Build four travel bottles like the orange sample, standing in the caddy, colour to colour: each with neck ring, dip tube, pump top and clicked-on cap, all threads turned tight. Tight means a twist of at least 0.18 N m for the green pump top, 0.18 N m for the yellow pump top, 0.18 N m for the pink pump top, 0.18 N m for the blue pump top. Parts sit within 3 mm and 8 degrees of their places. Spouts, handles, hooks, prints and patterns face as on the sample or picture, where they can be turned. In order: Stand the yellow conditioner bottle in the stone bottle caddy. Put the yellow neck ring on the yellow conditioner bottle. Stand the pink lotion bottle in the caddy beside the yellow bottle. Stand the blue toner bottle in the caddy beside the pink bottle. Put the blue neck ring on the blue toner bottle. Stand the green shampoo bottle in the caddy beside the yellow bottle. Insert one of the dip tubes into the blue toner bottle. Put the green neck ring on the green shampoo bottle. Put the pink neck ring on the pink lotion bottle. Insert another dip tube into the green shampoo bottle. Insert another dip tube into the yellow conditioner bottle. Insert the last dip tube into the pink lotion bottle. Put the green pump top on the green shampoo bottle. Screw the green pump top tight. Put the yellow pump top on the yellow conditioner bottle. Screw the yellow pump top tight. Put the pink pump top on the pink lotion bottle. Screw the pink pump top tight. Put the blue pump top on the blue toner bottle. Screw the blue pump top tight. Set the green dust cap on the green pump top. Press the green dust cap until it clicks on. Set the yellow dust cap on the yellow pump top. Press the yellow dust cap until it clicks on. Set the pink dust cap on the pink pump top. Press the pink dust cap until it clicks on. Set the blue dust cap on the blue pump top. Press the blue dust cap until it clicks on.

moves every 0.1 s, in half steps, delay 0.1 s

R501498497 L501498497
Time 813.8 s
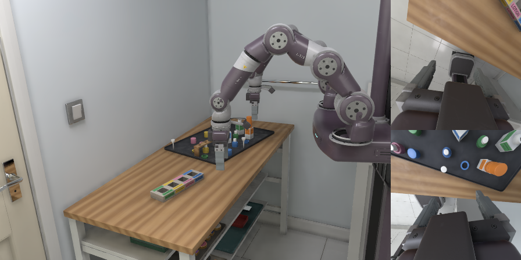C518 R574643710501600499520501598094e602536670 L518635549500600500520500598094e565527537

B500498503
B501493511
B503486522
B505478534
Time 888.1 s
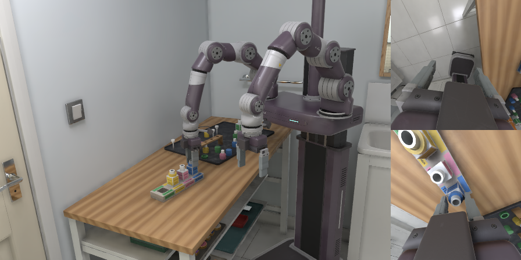C518 R491668620500600500453500588042e517546634 L542635531500600500442500581094e583527558

R503466503
R505450515500504500500
R511442534500510500500
R521452571500518500500
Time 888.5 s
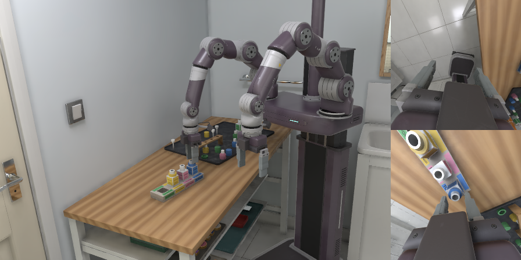C518 R491660622500600500454500589042e520538638 L542635531500600500442500581094e583527558

R532466603502528499512
R537476620502532499500
R541482624502534499500
R543488625502534499500
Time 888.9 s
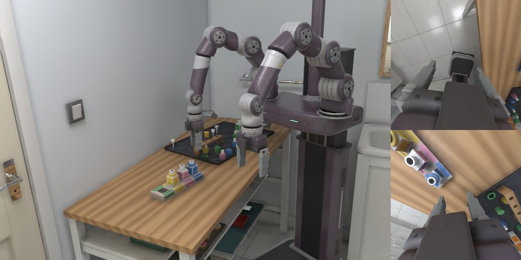C518 R497653640500600500470500595054e522531649 L542635531500600500442500581094e583527558

R545490624502534499500
R549490623502534499500
R551492622502534499500
R553492622502534499500
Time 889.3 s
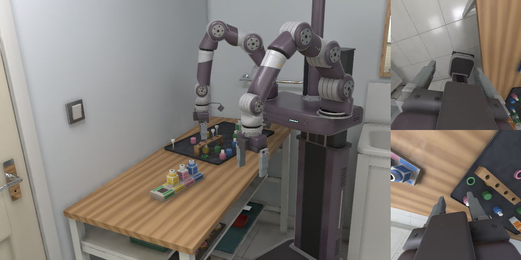C518 R507651669500600499498501600054e527525671 L542635531500600500442500581094e583528557

R554494621502534499500
R558496620502534499500
R560496619502534499500
R563496620502536499500
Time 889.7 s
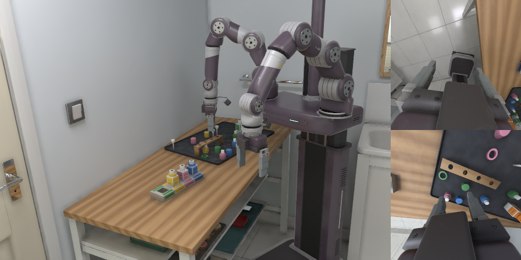C518 R518650694500600499522501598054e534524690 L542635531500600500442500581094e583528557

R564498618502536499500
R568500617502534499500
R570502616504534499500
R571502614504534499500
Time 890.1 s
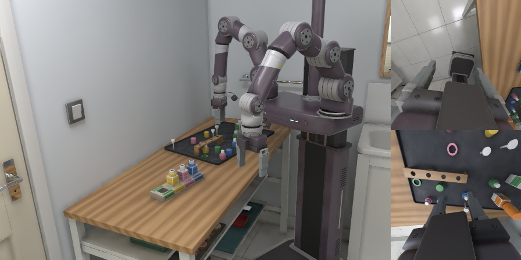C518 R530650715499600499543502590054e543524702 L542635531500600500442500581094e583528557

R573504613501534497500
R575506612501534497500
R573508609501534497500
R569510595502530499500
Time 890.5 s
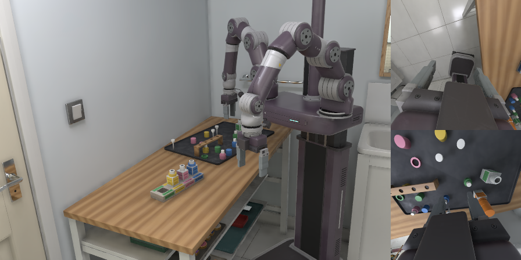C518 R544651739499600499564501577054e555528716 L542635531500600500442500581094e583528557

R561512583504526499500
R551516565503522497500
R540518550501516497500
R525516530502510499500
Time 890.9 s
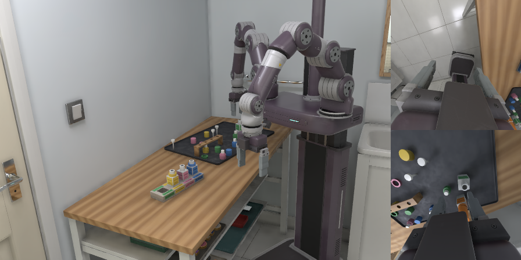C518 R556654756500600499578501563054e564534725 L542635532500600500442500581094e583528557

R513514515
hold
R503502501
hold
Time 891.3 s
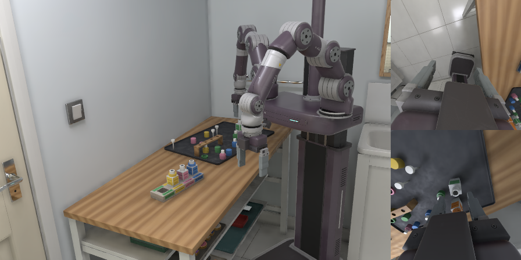C518 R560657760500600500581500559054e566537728 L542635531500600500442500581094e583528557

hold
hold
hold
R501498497
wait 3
R499508498500502500500
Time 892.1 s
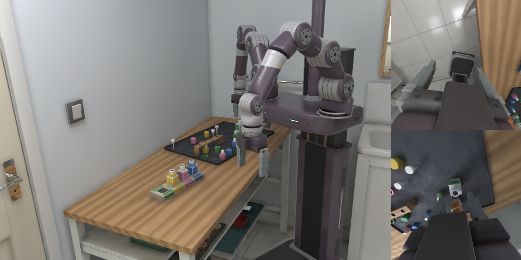C518 R560657760500600500581500559054e566537728 L542635531500600500442500581094e583528557

R499520498500504500500
R499534498500506500500
R497544499500506500500
R499548498
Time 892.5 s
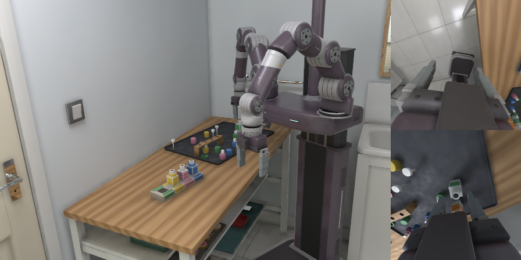C518 R559663760500600500582500557054e565543731 L542635531500600500442500581094e583528557

R502544499
R502536499
R502526499
R502514499
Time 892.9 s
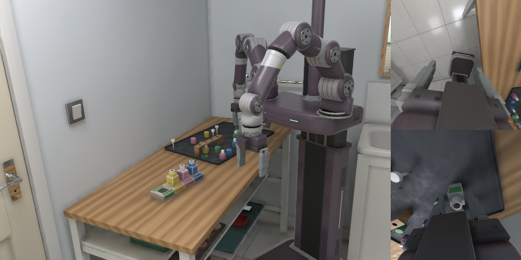C518 R559671760500600499583500556054e564549734 L542635532500600500442500581094e583528557

R501506497
hold
hold
R502498499500500500478
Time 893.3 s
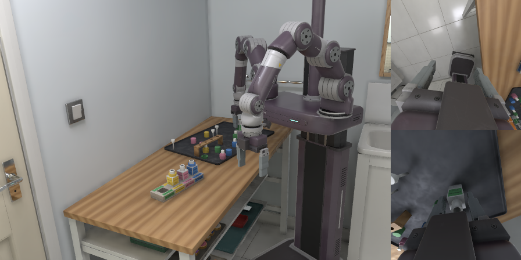C518 R559673760500600500583500556054e564551735 L542635531500600500442500581094e583528557

R502500499
hold
hold
hold
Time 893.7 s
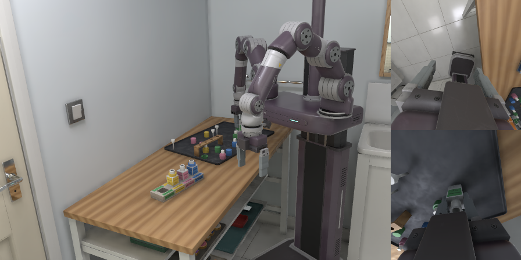C518 R559673760500600500583500556036e564551735 L542635531500600500442500581094e583528557

R502500499500500500495
hold
hold
R501484497502500499500
R499466496
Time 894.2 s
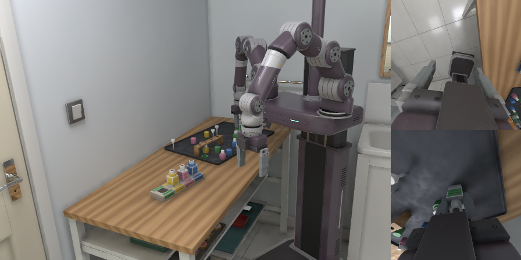C518 R559673760500600499583500556036e564551735 L542635531500600500442500581094e583528557

R492444490500496500500
R480432479500488500500
R452430457500476500500
R424436436498464501500
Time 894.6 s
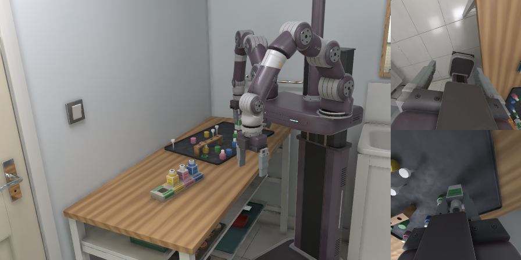C518 R557663758500600501581499559036e563542730 L543635532500600500442500581094e583528557

R407446423498456501500
R404456420498454501500
R403462416498452501500
R403466416498452501500
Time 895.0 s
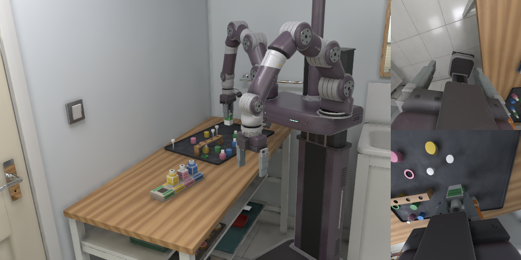C518 R539652744501600501560499580036e552530717 L542635531500600500442500581094e583528557

R403470416499452503500
R400472415497452503500
R400474415496452501500
R400474415498452501500
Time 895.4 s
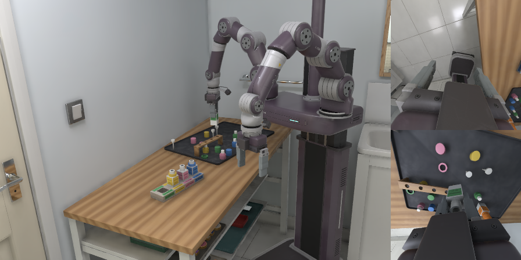C518 R518645727501600501529499596036e540525704 L542635531500600500442500581094e583528557

R400478415499452503500
R398480413499450504500
R398480413500450506500
R399482415501450508500
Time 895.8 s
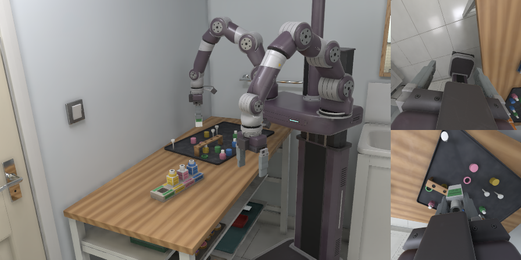C518 R494640707500600501489499599036e528525688 L542635531500600500442500581094e583528557

R399484415501452510500
R398486413501452510500
R398490413501450510500
R399492415501450510500
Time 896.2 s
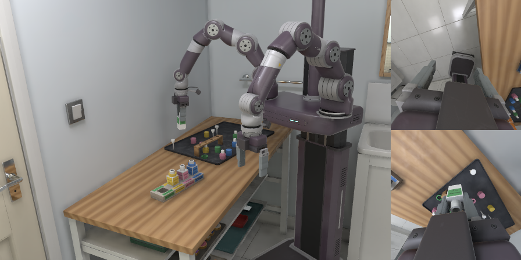C518 R475638692495600502460496591036e522527680 L542635531500600500442500581094e583527558

R407496421501456508500
R421500431500462506500
R438506445499468504500
R453510459499476504500
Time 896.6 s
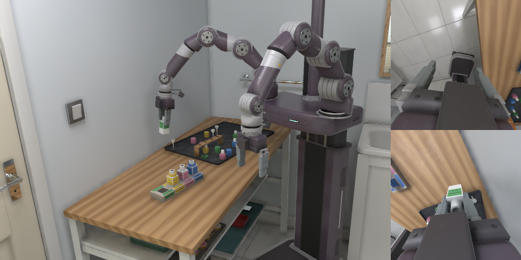C518 R455638676490599500433493574036e514534671 L542635531500600500442500581094e583527558

R472512473499486503500
R485510486501492502500
R496506495
hold
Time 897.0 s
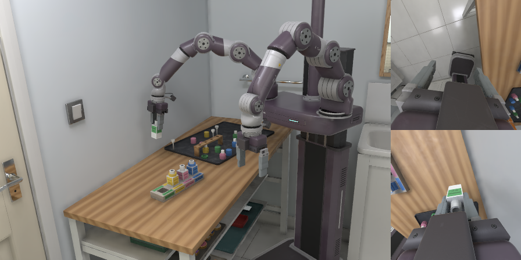C518 R448640670489599499424492565036e510540669 L542635531500600500442500581094e583527558

hold
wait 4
R504496501
hold
hold
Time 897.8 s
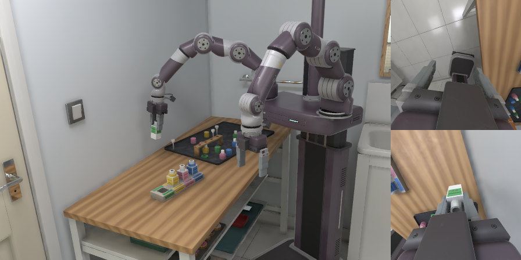C518 R448641670488599499424492564036e509540668 L542635531500600500442500581094e583527558

hold
R502498499 B501502500
B505509500
B510519500
B514529500
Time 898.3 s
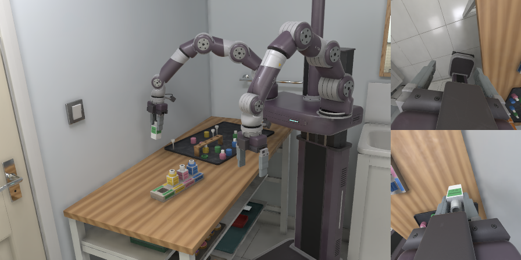C518 R448641669489599499424492565036e510540667 L542635531500600499442500581094e583527556

B519538500
B523545500
B526551500
B528556500
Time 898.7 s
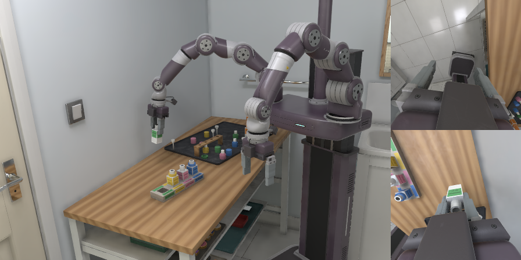C518 R450641651488599499424492564036e512540650 L545635513500600500442500581094e586528539

B530559500
B531561500
B531560500
B530558500
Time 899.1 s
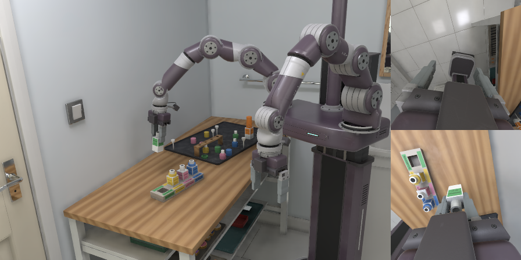C518 R454641624488599499424492565036e516540622 L549635485500600500442500581094e590527511

B528555501
B525549501
B521542500
B517534500
